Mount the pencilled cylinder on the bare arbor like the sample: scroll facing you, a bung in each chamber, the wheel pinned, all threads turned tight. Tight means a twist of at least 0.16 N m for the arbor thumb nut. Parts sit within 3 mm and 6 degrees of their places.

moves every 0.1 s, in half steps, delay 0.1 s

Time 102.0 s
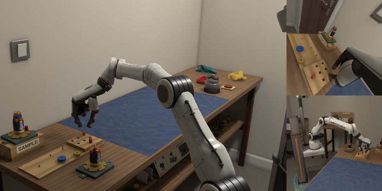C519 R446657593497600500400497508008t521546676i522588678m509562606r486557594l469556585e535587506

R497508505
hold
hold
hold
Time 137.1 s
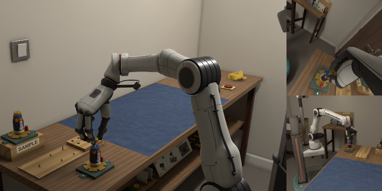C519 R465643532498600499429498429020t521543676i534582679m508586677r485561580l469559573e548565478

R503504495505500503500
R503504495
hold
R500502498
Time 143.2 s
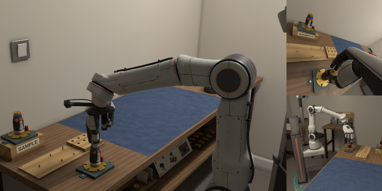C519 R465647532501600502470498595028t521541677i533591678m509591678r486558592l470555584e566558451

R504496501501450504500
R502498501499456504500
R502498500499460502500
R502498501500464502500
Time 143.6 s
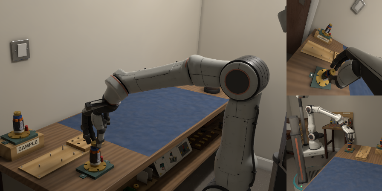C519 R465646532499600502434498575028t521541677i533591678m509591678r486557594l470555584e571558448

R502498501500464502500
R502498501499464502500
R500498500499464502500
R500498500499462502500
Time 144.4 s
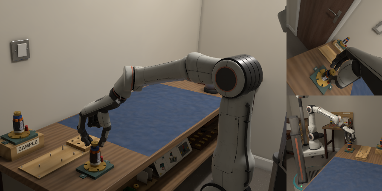C519 R465646532498600502403498526028t521542677i533591678m509591678r486557594l470555584e567558453

R502500501498436500500
R500500502498432499500
R500500500498426499500
R502500500498420499500
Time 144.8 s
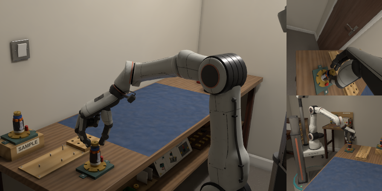C519 R465646532497600502402498479028t521542677i533591678m509591678r486557594l470555584e559559463

R502502500498416499500
R500502502498416499500t500505500i500495500m500495500
R500500500497416497500i500494500
R500500500497432497500t500505500i500494500m500494500
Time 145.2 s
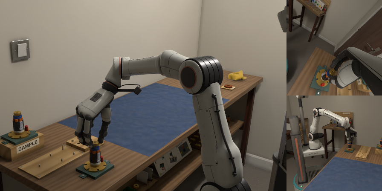C519 R465646532496600501433498426026t521543677i533590678m509590678r486557594l470555584e547566479

R500500498497464497500t500499500i500499500m500494500
Rt500503499i500497499m500499499
Rt500509497i499495498m500499498r500500498l501500499
R502500500t501512497i499494498m500498498r500500496l501501496
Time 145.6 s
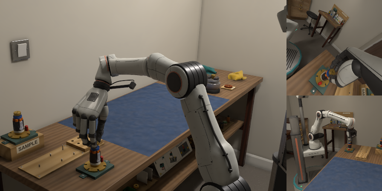C519 R465646532497600499460498409021t521543677i534586679m509584678r486557594l470555584e540571485

Rr500500496
Rr500500496l501501496
R501498498500502500500m500497499r500500496l501501496
R501498498500506500500r500501496
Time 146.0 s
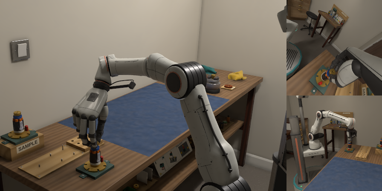C519 R465647532498600499459498409020t521545677i534585678m509585677r486557589l470556580e540571486

R501498498500528500500r500501496l500501497
R501498498500556500500r500501496l500501497
R503498497500574502500t502511497i499494498m500496499r499501496l500501497
R503498497500582502500t502513497r499501497l500501497
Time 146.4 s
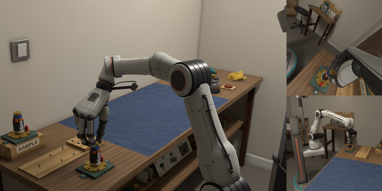C519 R465647532499600499440498420020t521545677i534585678m509585677r486558584l470558576e544568482

R501498498502584501500t502514496i499493498m500495498r499502498
R501498496502582501500r500502498l500501498
R501498496503578503500
R501498496503572503500r500502499
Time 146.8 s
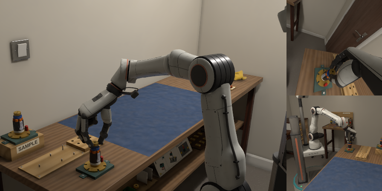C519 R465647532499600499405498469019t521545676i534585678m509585677r486560580l469559573e556561467

R501498496504566501500
R500498498504560501500
R500498498502554501500
R500498498502548501500t504514497
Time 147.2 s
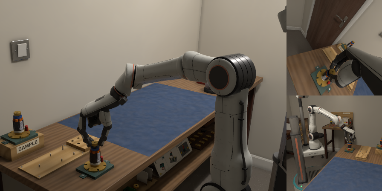C519 R465646532498600501402498519019t520545676i534585678m509585677r486561579l469560572e565558455

R500498498502542500500
R500498498504540499500
R500500498504538499500
R500500498502536500500
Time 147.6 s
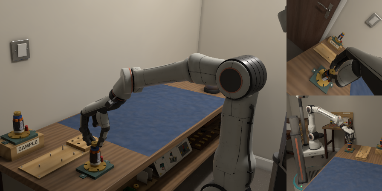C519 R465646532498600501414497550019t522545677i534585678m509585677r486561579l469560572e570558449

R498500499502536500500
R498500499502536500500
R498500499502538500500
R498500499502540500500
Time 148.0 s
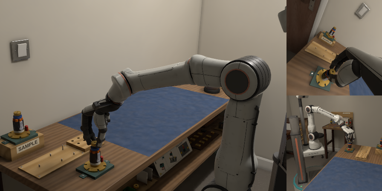C519 R465646532498600502430497572019t521545677i534585678m509585677r486561579l469560572e571558448

R498500499501546498500
R498500500501554498500
R498500500502566500500
R498500500502578500500
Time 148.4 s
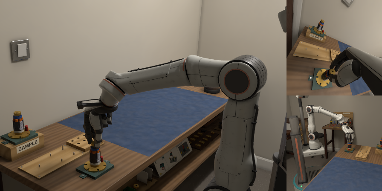C519 R465646532499600502465497594019t522545677i534585678m509585677r486561579l469560572e568558450

R498498500501588498500
R496498501499592496500
R497500503500592498500
R499500502501594498500
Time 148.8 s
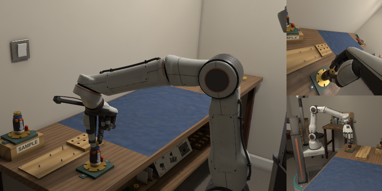C519 R465647532499600502521498598019t522545677i534585678m509585677r486561579l469560572e555559456

R499498502499596496500
R499500502499594496500
R499500502500594498500
R500500502500590498500t503512497i498494498m500497499
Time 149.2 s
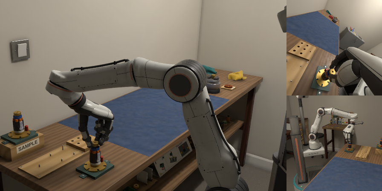C519 R465647532501600502585498553019t521545677i534585678m509585677r486561579l469560572e530569467

R500500502498566499500t501505499i499497499m500498499
R501500504498536499500t500499500i501500500m500500499
Rt500498500i500501500m500501500
Rt501498500i500502500m500501500
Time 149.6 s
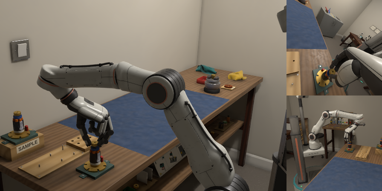C519 R465647532502600500599498516021t521544677i534586678m509586678r486561579l469560572e523575473

R502498500500500500500t501498500i500503500m500502500
Rt501497500i500504500m500504500
Rt500497500
R502498500500498500500t500499500i500502500r500498503l501498503
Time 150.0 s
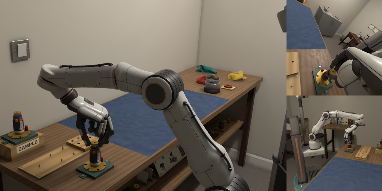C519 R465647532502600500599498514027t521541677i535589678m509589678r486561579l469560572e522575474

R502498500500470500500t500501500i500501500r500496505l500498505
R502498500500436500500r500497509l501497508
R503496497500414502500t500502500i499500500r500499506
R503496497500406502500r500500503l500500504
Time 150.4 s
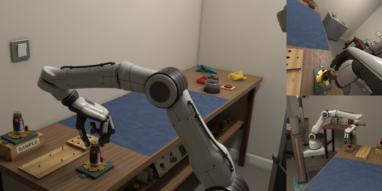C519 R465647532503600500590497544029t521541677i534591678m509591678r486557587l469556579e531569467

R501496498500404502500r500500503l500500502
R501496496500404502500t500501499l500500502
R503496497502406501500r500500503l501500502
R503496497502406501500r500500503l501500502
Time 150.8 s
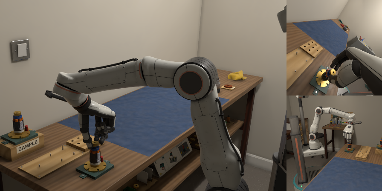C519 R465647532502600501546498589028t522542677i533591678m509591678r486557591l469556582e546562459

R503498497500406502500
R503498497501408504500l500499501
R502498500501418504500
R502496500501432504500
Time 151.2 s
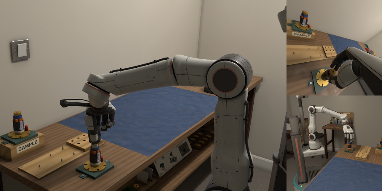C519 R465647532501600502478498597028t522542676i533591678m509591678r486557593l470556584e565558452

R502496500501446504500
R504498499501454504500
R502498501499458502500
R502498501499462502500
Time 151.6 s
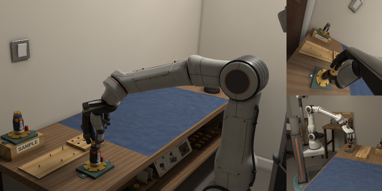C519 R465647532499600503438497579028t522542676i533591678m509591678r486557593l469555584e571558448

R500498502500464502500
R502500500500464502500
R502500500499464502500
R500498500499462502500
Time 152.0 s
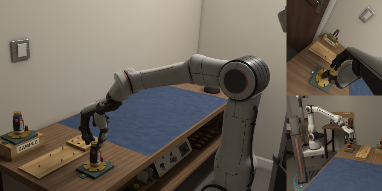C519 R465646532498600503419497558028t522542676i533591678m509591678r486557593l469555584e571558448

R500498500498460500500
R502500500498458500500
R502500500498452500500
R500498500498446500500
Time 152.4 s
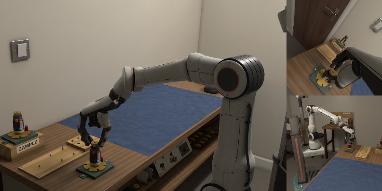C519 R465647532498600502405497532028t522542676i533591678m509591678r486557593l469555584e568558451

R500500500498440500500
R500500502498434500500
R500500502498428500500
R500500500498422500500
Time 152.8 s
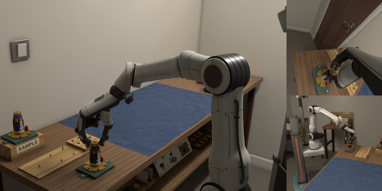C519 R465646532497600502401498487028t522542676i533591678m509591678r486557593l469555584e561559461

R502500500498418499500
R502500500497416497500i500498500m500499500
R500502500497416497500t500504500i500494500m500495500
R500502500495418497500
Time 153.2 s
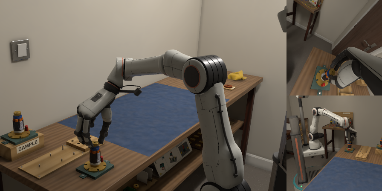C519 R465646532497600501426498433028t522542676i533590678m509591678r486557593l469555584e549564476

R500500500495444497500t500504500i500494499m500495500
R500500498497478497500t499498500i500498499m500499500
Rt500504499i499496499m500499499
Rt500510498i499495499m500498499r500500496l501501497
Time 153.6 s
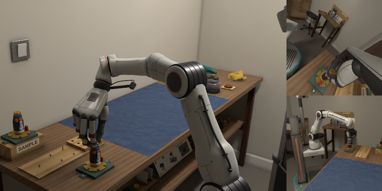C519 R465647532497600499460498409022t522543677i534586678m509586678r486557593l469555584e540571486

R502500500t501514496i499493498m500496498l501501496
Rr500500496
Rt501513497i499492498m500495498r500500496l501501496
R501498498500504500500r500500496
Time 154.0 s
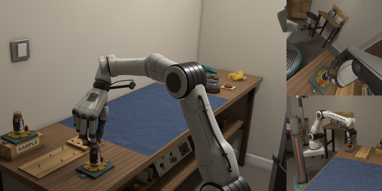C519 R465647532498600498459498409020t522545676i534585678m509586677r486557589l470556581e540571486

R501498498500514500500r500501496l501501497
R501500498500540500500r499501496l500501497
R501500498502564500500
R501498498502578501500r499501496l500501497
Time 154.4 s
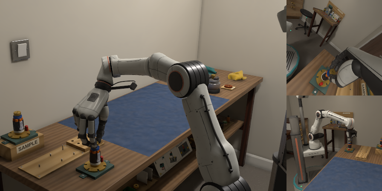C519 R465647532499600498447498415019t521545677i534584678m509585677r486558584l470558576e542569484

R501498498503582503500
R501500498503582503500t503513497r500502497l500501498
R501500498503580503500
R500498498502576501500
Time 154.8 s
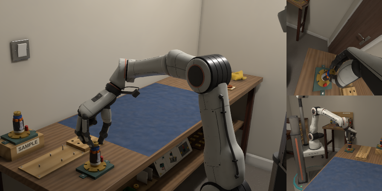C519 R465647532498600499408498460019t520545677i534584678m509585677r486559581l469559573e555561470

R500500498502570501500t504513497r499502499l500500499
R500500498504564501500
R500498498504558501500
R500500498504552501500
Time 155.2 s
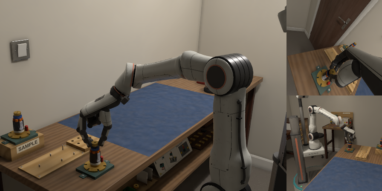C519 R465647532498600500401498513019t521545677i534584678m509585677r485561579l468559572e564558456

R500500498502546501500
R500498498502542501500
R500500500502538500500
R500500500504536499500
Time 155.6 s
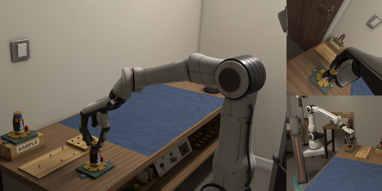C519 R465646532497600501412497547019t521545677i534584678m509585677r485561579l468559572e569558450

R500500498504536499500
R500500498502536500500
R500500500501536498500
R500500500501538498500
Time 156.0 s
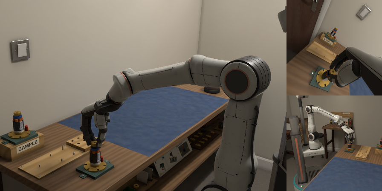C519 R465646532497600502428497569019t521545677i534584678m509585677r485561579l468559572e571558448

R500500500502542500500
R500500500502548500500t504513496
R500500500501558498500
R500500500500572498500
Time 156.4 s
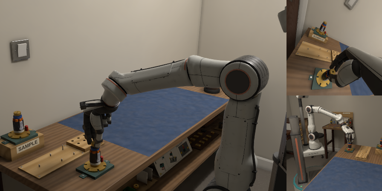C519 R465646532498600502453497588019t522545677i534584678m509585677r485561579l468559572e570558449

R498500500500582498500
R499500502501590498500
R499498502501594496500
R500498500499594496500
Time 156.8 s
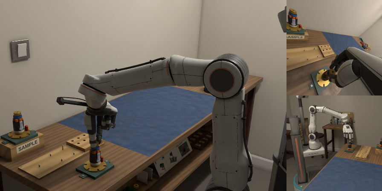C519 R465647532499600502511498599019t523545677i534584678m509585677r485561579l468559572e558559454

R500500502499594496500
R500500502499596496500
R500500502498596499500
R500500502498592499500
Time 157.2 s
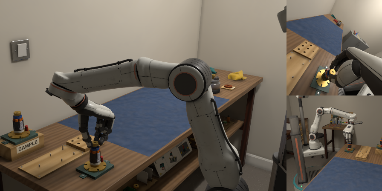C519 R465647532501600502573498568019t523545677i534584678m509585677r485561579l468559572e537565463

R500500500498582499500t501509498i499496499m500498500
R500500500498552499500t500502500i500499500m500499500
R502500500498524499500t500499500i500501500m500500499
R502500500498508500500t501498500i500501500m500501499
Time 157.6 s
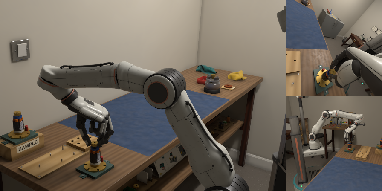C519 R465647532502600501598498518020t522545677i534585679m509586678r485561579l468559572e523574473

Rt501498500i500502500m500502500
Rt501498500i500503500m500502500
Rt500497500m500503500
Rt500499500i500502500r500500501l500500501
R502498500500488500500t499501500i499504500r500499502l500499502
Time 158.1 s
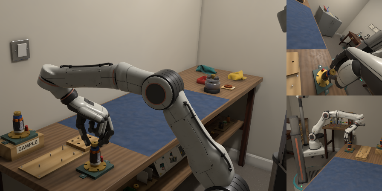C519 R465647532502600500599498514026t523541677i535588679m509589677r485561579l468559572e523575474

R502498500500456500500r500497509l501497507
R503498497500426500500t499501500r500498506l502496507
R503496497500410500500i500500499m500501501r500498509l502498507
R501494498500406500500t499500500r500499506l501500505
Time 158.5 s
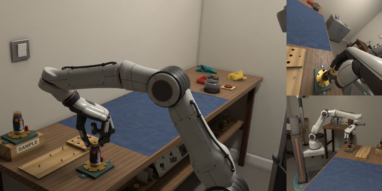C519 R465647532502600500590498543028t522542677i534592679m509590677r485558586l469556578e528570469

R501494498500404502500r500499504l501500503
R503496497503404503500r500500502
R503498497503406503500l500500501
R501498498500406502500
